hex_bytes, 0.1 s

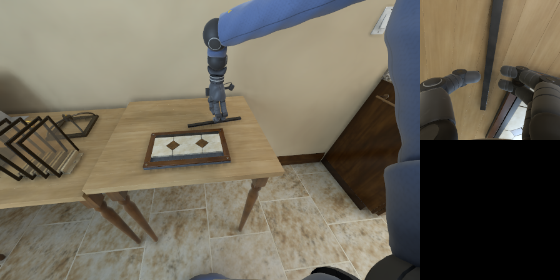R 27 444 649, 0 100 -1, 32 0 -95, 35, tips 0 -30 159, 15 28 160, -15 28 161. Base. Head -6 43. Camera 483, 0 68 73, 100 0 0

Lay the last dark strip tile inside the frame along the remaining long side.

7EE7FD8667FF7FD854CEB80083F8008007C18018007B57FF800800800800800
